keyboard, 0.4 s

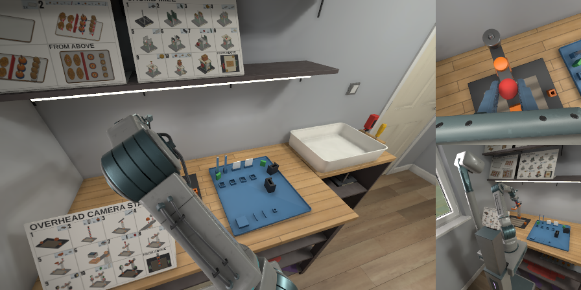R -287 484 615, -1 87 50, 100 0 3, 30. Base. Camera 775, 0 59 81, 100 0 0

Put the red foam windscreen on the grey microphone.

> f8 x1
